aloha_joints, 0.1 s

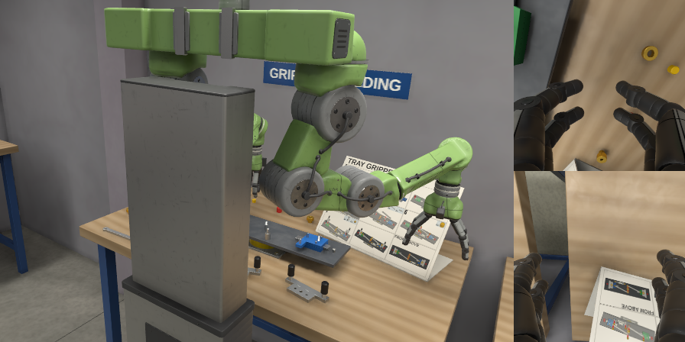R joints 31 -26 92 40 129 136 3, 425 -400 1010, 0 0 -100, -9 100 0, 126, tips 18 -74 147, 18 74 147, -18 74 147, -18 -74 147. L joints 9 9 44 54 128 136 -39, 561 278 958, 0 0 -100, 93 37 0, 37, tips 18 26 147, 18 -27 147, -18 -26 147, -18 26 146. Torso joints 808. Base. Camera -681 -517 1534, 80 50 -32, 54 -84 4
[0.165, 0.164, 0.759, 0.945, 2.242, 2.382, -0.683, 0.29, 0.018, 0.026, 0.147, 0.018, -0.027, 0.147, -0.018, -0.026, 0.147, -0.018, 0.026, 0.146, 0.535, -0.449, 1.610, 0.702, 2.255, 2.369, 0.058, 1.00, 0.018, -0.074, 0.147, 0.018, 0.074, 0.147, -0.018, 0.074, 0.147, -0.018, -0.074, 0.147, 0.808, 0.000, 0.000, 0.000]

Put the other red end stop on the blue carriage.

[0.138, 0.212, 0.753, 0.877, 2.281, 2.328, -0.908, 0.29, 0.018, 0.026, 0.147, 0.018, -0.027, 0.147, -0.018, -0.026, 0.147, -0.018, 0.026, 0.147, 0.535, -0.449, 1.610, 0.702, 2.255, 2.370, 0.058, 1.00, 0.018, -0.074, 0.147, 0.018, 0.074, 0.147, -0.018, 0.074, 0.147, -0.018, -0.074, 0.147, 0.808, 0.000, 0.000, 0.000]
